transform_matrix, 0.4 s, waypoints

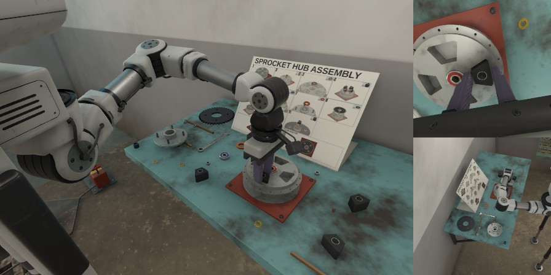R 525 -327 78, 0 0 -100, -95 30 0, 32. Base. Camera 75 -438 500, 71 44 -55, 47 -88 -9
matrix: -0.303 -0.953 0.003 0.525 -0.953 0.303 0.004 -0.327 -0.005 -0.002 -1.000 0.078; gripper: 0.032
base: 0.000 0.000 0.000

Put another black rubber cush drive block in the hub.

matrix: -0.303 -0.953 0.002 0.525 -0.953 0.303 0.004 -0.328 -0.004 0.000 -1.000 0.088
